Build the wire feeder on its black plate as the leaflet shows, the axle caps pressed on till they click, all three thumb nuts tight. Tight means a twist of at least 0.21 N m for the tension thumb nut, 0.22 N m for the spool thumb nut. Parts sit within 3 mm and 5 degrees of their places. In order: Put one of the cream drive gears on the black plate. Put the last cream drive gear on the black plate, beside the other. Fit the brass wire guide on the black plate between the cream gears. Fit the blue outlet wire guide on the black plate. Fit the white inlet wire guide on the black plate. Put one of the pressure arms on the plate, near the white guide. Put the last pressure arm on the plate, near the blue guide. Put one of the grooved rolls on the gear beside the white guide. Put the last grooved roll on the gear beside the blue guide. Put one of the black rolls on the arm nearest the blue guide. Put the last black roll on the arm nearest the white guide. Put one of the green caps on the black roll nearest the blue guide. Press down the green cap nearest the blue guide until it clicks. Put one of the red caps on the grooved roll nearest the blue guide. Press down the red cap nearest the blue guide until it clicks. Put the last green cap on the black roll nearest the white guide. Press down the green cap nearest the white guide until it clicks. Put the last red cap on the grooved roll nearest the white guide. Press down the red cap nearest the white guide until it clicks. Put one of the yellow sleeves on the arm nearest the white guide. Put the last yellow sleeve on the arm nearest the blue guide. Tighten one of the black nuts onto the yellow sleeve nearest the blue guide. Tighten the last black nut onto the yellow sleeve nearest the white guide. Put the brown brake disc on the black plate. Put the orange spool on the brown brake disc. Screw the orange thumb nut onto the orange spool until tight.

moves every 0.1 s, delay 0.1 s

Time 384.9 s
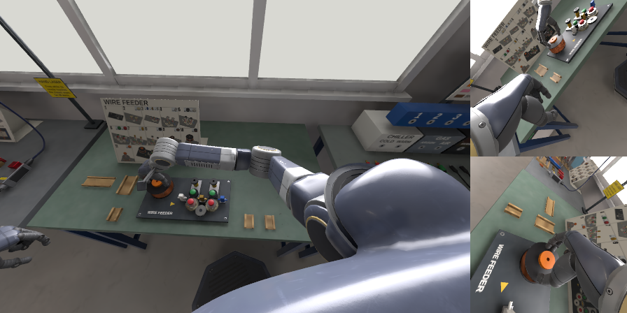C552 R418643324501600500402501522059t515509624i524584625m507583625r490540566l479539560e521604320 L358630262501600501456501410017t515476625i516431626m507457574r490459566l478461559e389605185 E474552

R500498500499485501500
hold
hold
hold
R502499500
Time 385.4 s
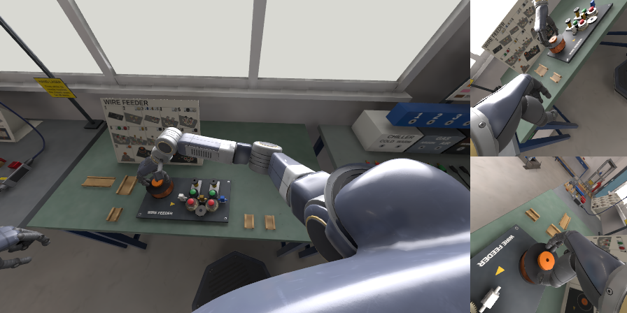C552 R418643324500600500400500492059t515510624i524584625m507583625r490540566l479539560e521602321 L358630262501600501456502410017t515476625i516431626m507457574r490459566l478461559e390605185 E474552

hold
R503500500
hold
hold
hold
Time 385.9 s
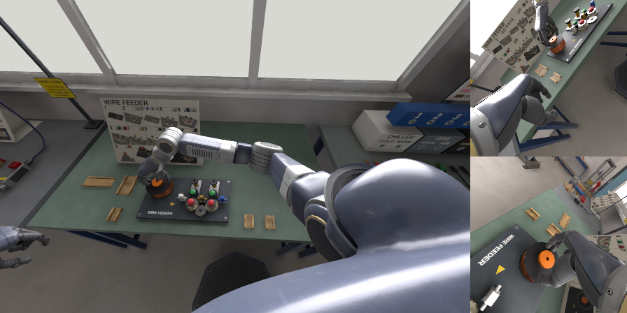C552 R419643324500600500400500492059t515510624i524584625m507583625r490540566l479539560e522602321 L358630262501600501456501410017t515476625i516431626m507457574r490459566l478461559e390605185 E474552

Rt500509500i500491500m499492500
Rt500512500i500488500m499488500
Rt500512500i500488500m500488500
Rt500510500i500488500m500489500
Rt500503500i500499500m501500500
Rt501505499i499497499m500497499r500500499l500500499
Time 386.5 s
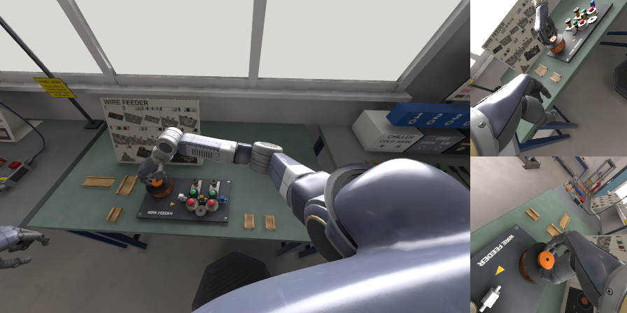C552 R419643324499600500400499492036t515521625i524572626m506573626r490540566l479539560e522602321 L358630262501600501456502410017t515476625i516431626m507457574r490459566l478461559e390605185 E474552

Rt502514496i499494498m500493497r500500497l500500497
Rt502520494i499489497m499489496l501500497
R502500500500506500500t501518495r500500497
R502499500500517500500t501520495i498486497m499486496r500500497l501501498
R502499500500524500500l501501498
